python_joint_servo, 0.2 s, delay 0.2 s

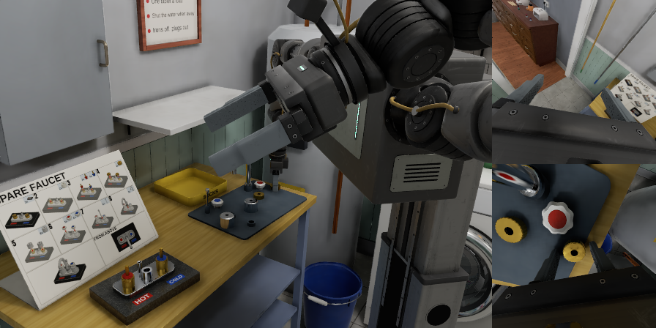R joints -5 90 -84 85 -1 5 -75, 77 -700 23, 0 0 -100, -26 -97 0, 58. L joints 19 108 21 141 -62 -7 -31, 449 419 607, 87 -7 -48, -6 -100 4, 110. Torso joints 840. Base. Camera 509 860 758, -18 -91 -37, -98 19 2
right.servo_j([-0.080, 1.579, -1.466, 1.484, -0.024, 0.092, -1.311])
right.gripper.move(0.058)
left.servo_j([0.328, 1.882, 0.364, 2.468, -1.077, -0.116, -0.548])
left.gripper.move(0.110)
torso.move(0.840)
base.move(0.000, 0.000, 0.000)

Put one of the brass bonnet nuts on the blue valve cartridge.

right.servo_j([-0.080, 1.578, -1.466, 1.482, -0.025, 0.093, -1.311])
right.gripper.move(0.000)
left.servo_j([0.327, 1.883, 0.365, 2.468, -1.076, -0.116, -0.548])
